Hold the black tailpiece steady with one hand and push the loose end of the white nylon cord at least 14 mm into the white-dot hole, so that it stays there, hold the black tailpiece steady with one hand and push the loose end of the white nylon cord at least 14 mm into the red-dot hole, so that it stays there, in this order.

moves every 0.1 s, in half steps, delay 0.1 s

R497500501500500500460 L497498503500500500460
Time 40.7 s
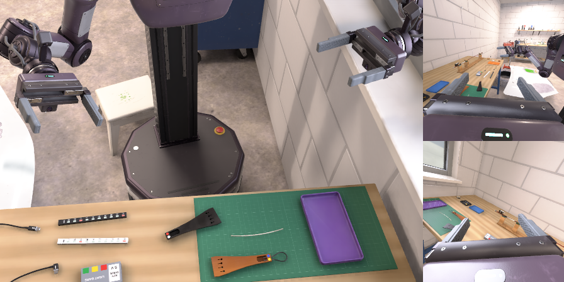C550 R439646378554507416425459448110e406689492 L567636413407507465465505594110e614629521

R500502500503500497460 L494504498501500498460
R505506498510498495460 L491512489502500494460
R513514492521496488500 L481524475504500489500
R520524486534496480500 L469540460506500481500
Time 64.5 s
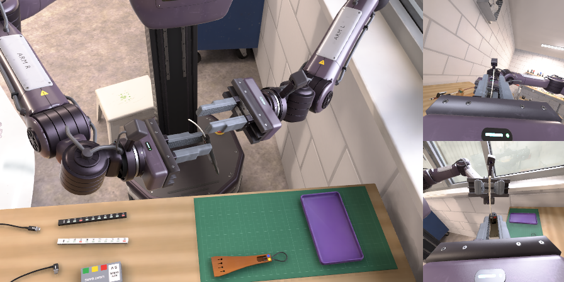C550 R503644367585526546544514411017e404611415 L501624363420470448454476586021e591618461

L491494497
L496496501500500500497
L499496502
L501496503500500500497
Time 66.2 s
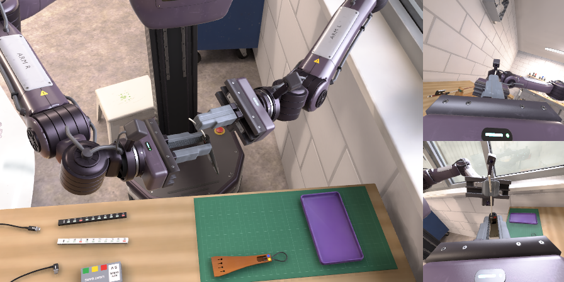C550 R503644367585526546544514411017e404611415 L499624360424470442452465581000e591618460

L512502496535480529500
L514504496536480529500
L514504496536480529500
L512506496536480529500
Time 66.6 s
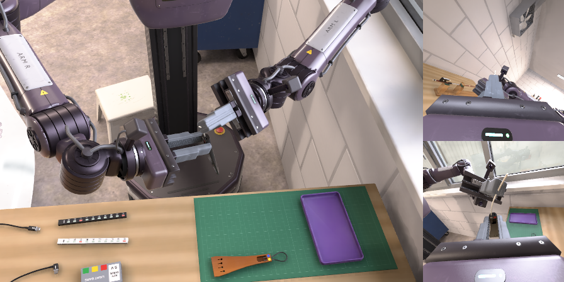C550 R503644367585526546544513411017e404611415 L502625359442474423454432557000e594620463

L511508498537480528500e503502503
L511508498538482526500e502492505
L510506497540484526500
L507508498543486523500
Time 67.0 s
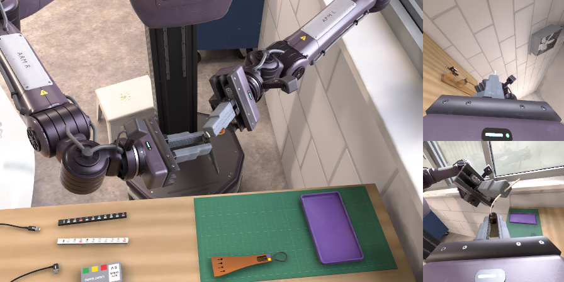C550 R503644367585526546544513411017e404611415 L504626357456486411463413532000e594620464

L505510498545488522500
L504510499546488520500
L504510499544488519500
L504510501544490519500e485486482
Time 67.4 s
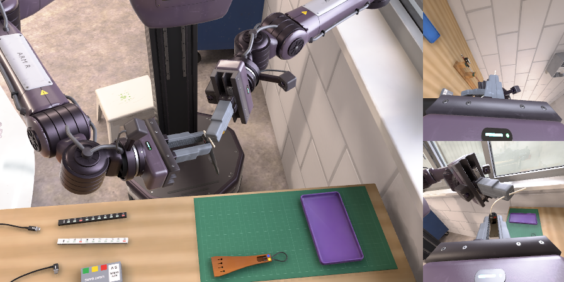C550 R503644367585526546544513411017e404611415 L505629356467513407479402494000e594618464

L506512502546490520500e479484480
L506512502548488521500e472480476
L505512504548488521500e469484474
L504512506548488521500
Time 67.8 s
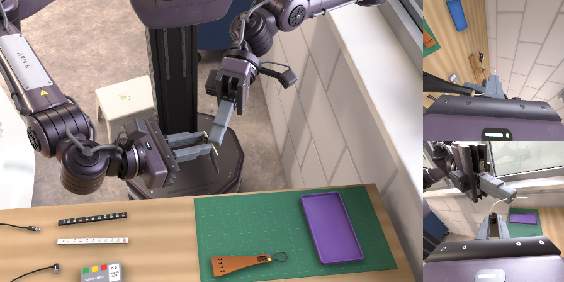C550 R503643367585526546544513411017e404611415 L506631356470536412494407464000e591615461

L504514506546488520500
L502510507546488520500
R501498503 L501510509546488520500
L501508511546490520500
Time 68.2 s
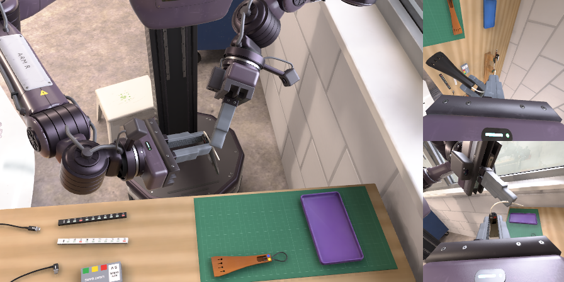C550 R503644367585526546544513411017e404611415 L506634356469560426512426434000e583611455

L501510511546490520500
L500506513546488520500
L497502514546488520500e453464484
L495500515546490520500e446452486
